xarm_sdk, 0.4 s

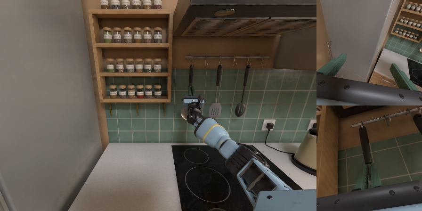R 561 -789 426, 54 -54 64, -71 -70 0, 8. L 271 301 528, 86 -41 -29, -43 -90 -2, 110. Head -45 17. Camera 118 -66 576, 67 -67 -30, -71 -71 0
right.set_servo_cartesian([561.5, -789.3, 425.8, 0.3, -49.9, 134.5])
right.set_gripper_position(63)
left.set_servo_cartesian([271.4, 301.4, 528.5, -176.7, -72.9, -28.7])
left.set_gripper_position(850)
head.move(-45.0, 17.4)

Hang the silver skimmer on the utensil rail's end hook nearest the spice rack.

right.set_servo_cartesian([564.4, -791.1, 426.4, 0.6, -48.0, 134.3])
right.set_gripper_position(3)
left.set_servo_cartesian([271.3, 301.6, 528.5, -176.7, -72.9, -28.7])
